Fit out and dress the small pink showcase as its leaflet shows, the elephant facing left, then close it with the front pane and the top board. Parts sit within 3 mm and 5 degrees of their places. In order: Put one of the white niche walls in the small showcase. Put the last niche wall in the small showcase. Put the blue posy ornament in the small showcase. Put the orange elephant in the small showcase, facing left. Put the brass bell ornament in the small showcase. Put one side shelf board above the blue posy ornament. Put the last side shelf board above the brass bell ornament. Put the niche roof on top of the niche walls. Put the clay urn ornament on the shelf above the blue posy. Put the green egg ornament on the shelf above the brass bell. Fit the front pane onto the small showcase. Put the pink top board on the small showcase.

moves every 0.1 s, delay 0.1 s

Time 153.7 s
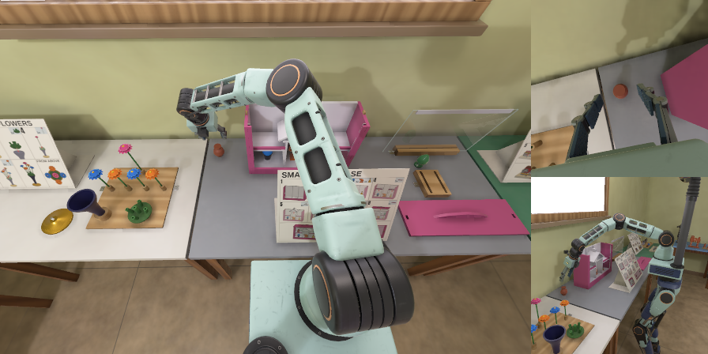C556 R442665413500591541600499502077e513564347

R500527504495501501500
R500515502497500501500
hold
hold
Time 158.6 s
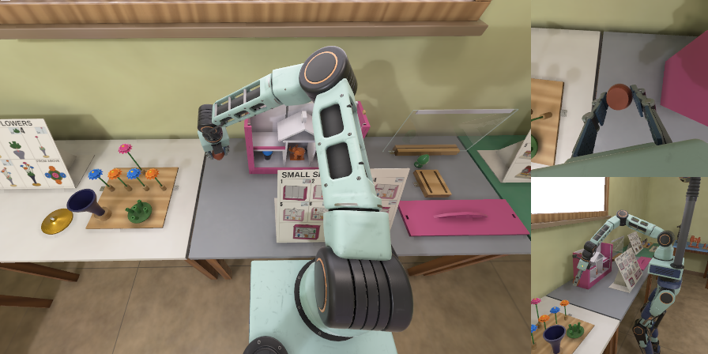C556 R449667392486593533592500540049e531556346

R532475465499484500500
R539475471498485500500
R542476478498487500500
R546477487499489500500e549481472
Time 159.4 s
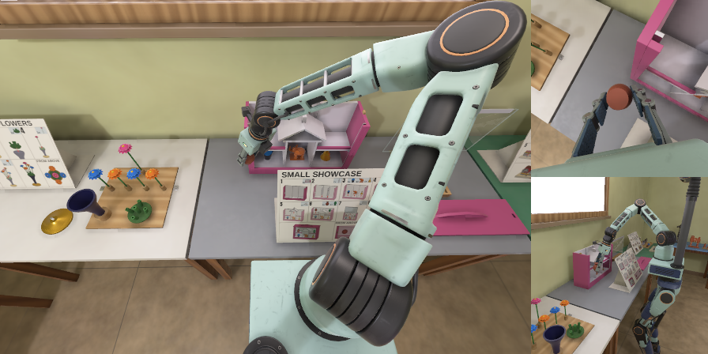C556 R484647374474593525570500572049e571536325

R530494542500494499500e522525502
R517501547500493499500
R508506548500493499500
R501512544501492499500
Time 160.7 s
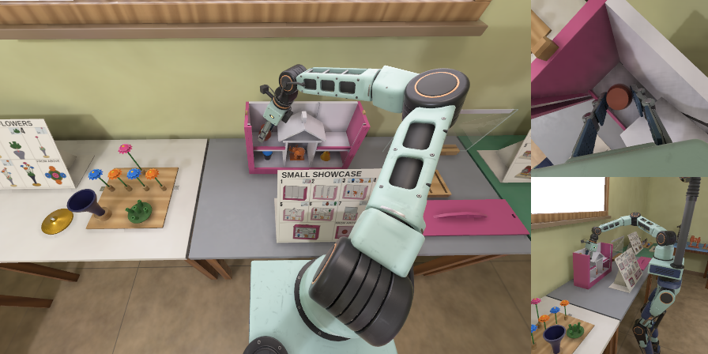C556 R498653408470594517549500587049e577562335

R501502502
R501503503500500499500
R501504503
R500505501
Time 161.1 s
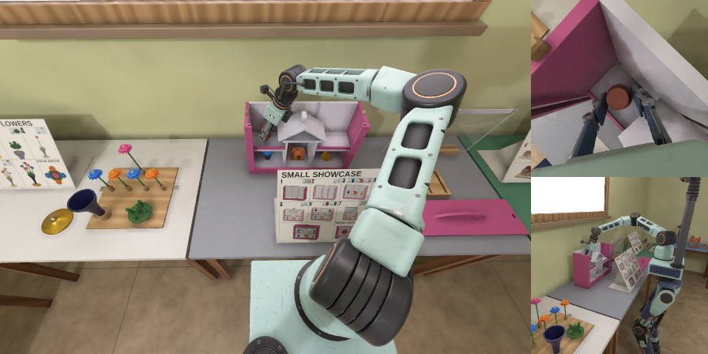C556 R498654409471594517549500587049e577563336

R500505500
R500504500
R500504500
R500504500
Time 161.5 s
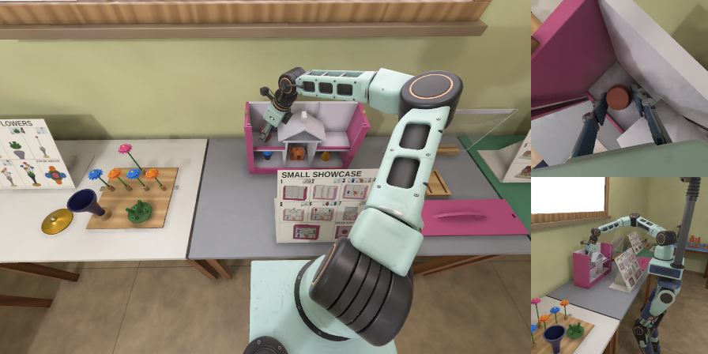C556 R498656410471594517549499587049e576564336

R500504500
R500504500
R500500500
hold
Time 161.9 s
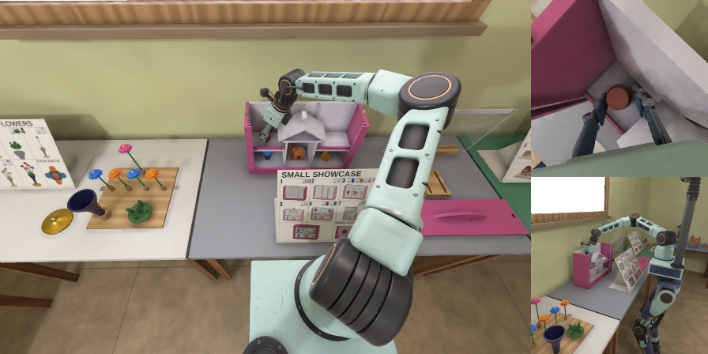C556 R498657410471594518549499587049e576564337

hold
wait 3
R500500499500500500515
hold
R500500500
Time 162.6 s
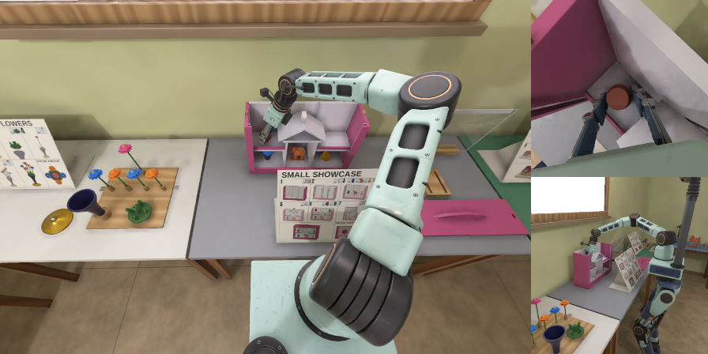C556 R498657410471594517549499587050e576564337

hold
R501498500
R502490499
R504483498
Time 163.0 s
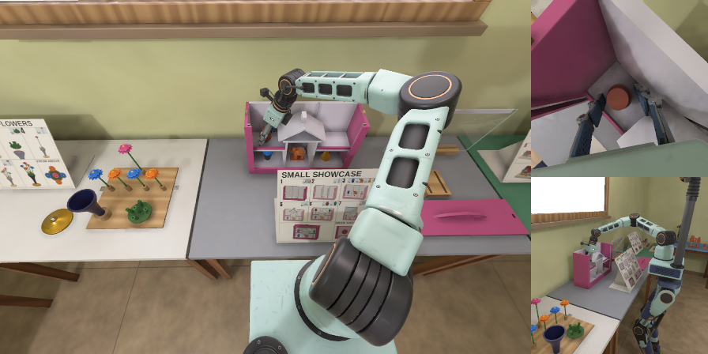C556 R498656409471594517549499587064e577563336

R505479497
R505477497
R505476497
R505475496500501500500
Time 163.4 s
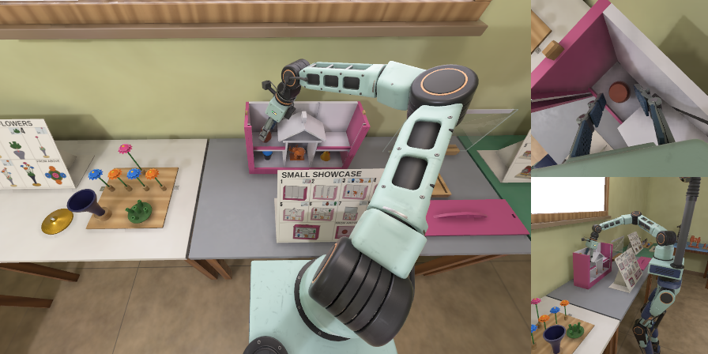C556 R500646408471594518549499587064e579558333

R506471496501501500500
R506466495502501501500
R503462496504502501500
R499459497504502500500
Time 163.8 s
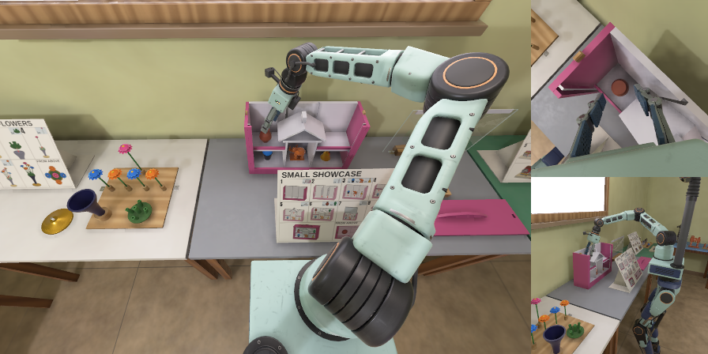C556 R503635407471594520551498586064e581552329

R495459502500500500500
R495462506496498500500
R497471506495498500500
R498481503497498500500
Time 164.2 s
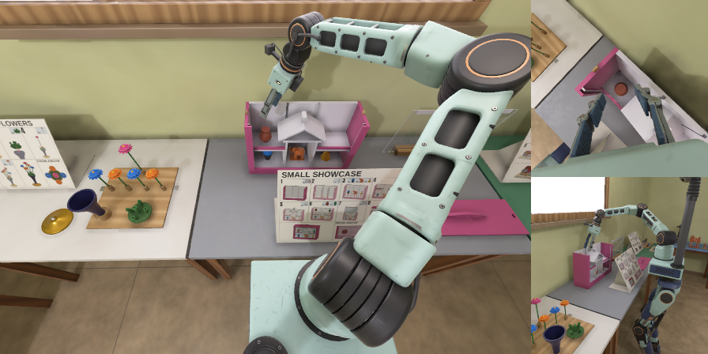C556 R501617407471593521551497586064e579544326

R500492501
hold
hold
hold
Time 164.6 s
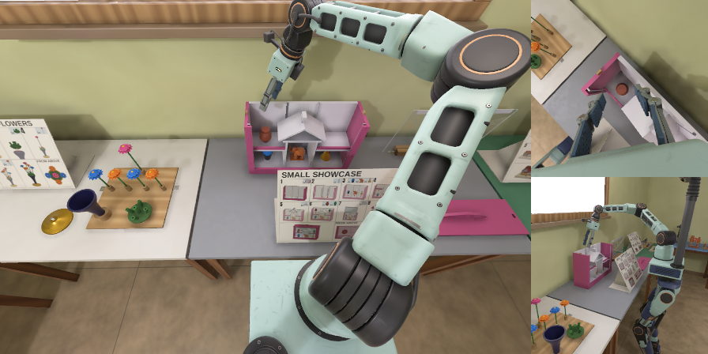C556 R501612408470594518550499587064e577543327

B500499500
R500500500 B500495500
B500491500
R501500500499500500500 B500487500
B500483500
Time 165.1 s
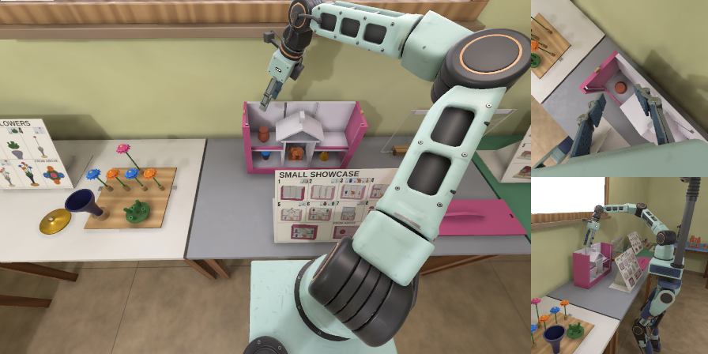C556 R501612408471594518550499587064e577543327

R500500500500500500500 B500479500
B500475500
B500472500
B501470500
